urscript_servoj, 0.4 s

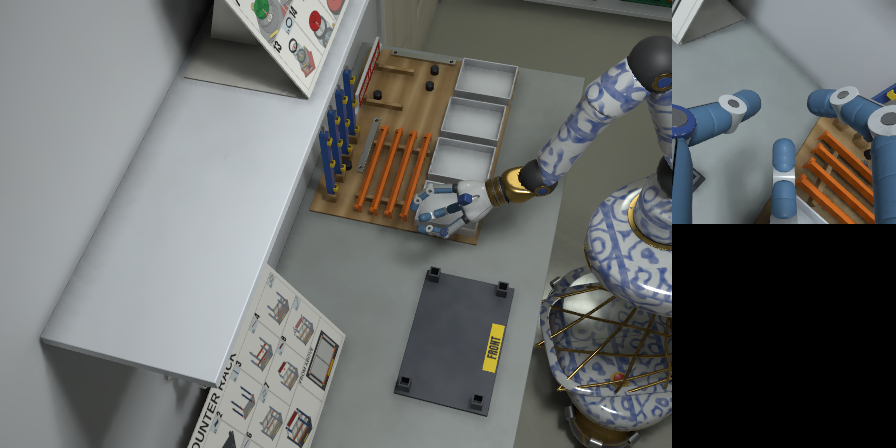R joints 12 16 12 139 2 -42 86, 589 1 187, 92 1 -38, 1 -100 0, 38, tips 0 -27 147, 24 13 147, -23 13 147. Torso joints 468. Base. Camera 723 967 1684, 3 -54 -84, -99 7 -8
servoj([0.2060, 0.2850, 0.2178, 2.4253, 0.0286, -0.7395, 1.4930])
rq_move(187)
set_thumb([0.000, -0.027, 0.147])
set_index([0.024, 0.013, 0.147])
set_middle([-0.023, 0.013, 0.147])
set_torso([0.468])
set_base([0.000, 0.000, 0.0000])

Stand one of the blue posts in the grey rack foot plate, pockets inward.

servoj([0.1961, 0.2939, 0.2091, 2.4260, 0.0301, -0.7495, 1.4907])
rq_move(186)
set_thumb([0.000, -0.027, 0.146])
set_index([0.024, 0.014, 0.147])
set_middle([-0.024, 0.014, 0.147])
set_torso([0.493])
